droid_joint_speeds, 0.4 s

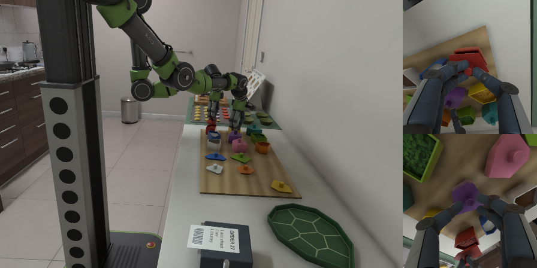R joints -43 40 49 7 -55 168, 559 232 927, -6 -9 -99, -60 -79 11, 22, tips 0 -20 145, 12 20 146, -12 19 147. L joints 13 -3 113 -27 -87 -132, 446 347 940, -4 -8 -100, 42 90 -9, 5, tips 0 12 145, 12 -10 146, -12 -9 146. Torso joints 725. Base. Camera 364 -1033 1353, 2 94 -35, 100 0 6

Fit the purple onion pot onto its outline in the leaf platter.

[0.00, 0.01, -0.08, 0.01, 0.06, -0.01, 0.94, 0.000, 0.015, 0.000, 0.000, -0.012, 0.000, 0.000, -0.015, 0.000, 0.00, -0.02, -0.14, -0.01, 0.14, 0.07, 1.00, 0.000, 0.004, 0.001, 0.000, -0.004, 0.002, 0.000, -0.006, 0.005, 0.000, 0.000, 0.000, 0.000]
